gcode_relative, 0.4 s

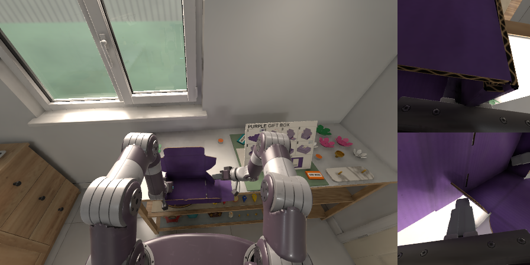R 471 -88 46, 26 73 -63, -33 69 65, 0. L 439 184 24, 58 4 -82, -5 100 2, 13. Base. Camera 23 -1 828, 72 0 -69, 1 -100 0

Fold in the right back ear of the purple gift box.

T1 G91 G1 X-22.9 Y52.8 Z1.5 A-1.4 B-6.5 C-0.7 S0.0
T2 G91 G1 X0.3 Y0.1 Z-0.2 A0.0 B0.0 C0.0 S3.7
